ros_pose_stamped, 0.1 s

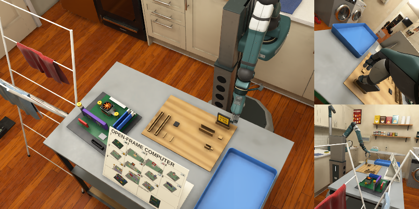R 129 -456 132, 0 0 -100, 11 -99 0, 30, tips 15 24 125, 21 69 125, 4 70 125. Base. Camera 384 -1338 1547, -37 44 -82, 84 54 -9
pose: {position: {x: 0.1292, y: -0.4564, z: 0.1323}, orientation: {x: 0.998, y: 0.056, z: 0.002, w: 0.000}}
gripper: {position: 0.0299}
thumb: {thumb_x: 0.0151, thumb_y: 0.0244, thumb_z: 0.1245}
index: {index_x: 0.0211, index_y: 0.0692, index_z: 0.1255}
middle: {middle_x: 0.0041, middle_y: 0.0695, middle_z: 0.1254}
base: {forward: 0.0000, left: 0.0000, turn_left: 0.000}

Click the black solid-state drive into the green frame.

pose: {position: {x: 0.0828, y: -0.4618, z: 0.1332}, orientation: {x: 1.000, y: 0.008, z: -0.002, w: 0.002}}
thumb: {thumb_x: 0.0153, thumb_y: 0.0244, thumb_z: 0.1245}
index: {index_x: 0.0210, index_y: 0.0692, index_z: 0.1255}
middle: {middle_x: 0.0042, middle_y: 0.0696, middle_z: 0.1254}
base: {forward: 0.0001, left: 0.0000, turn_left: 0.000}
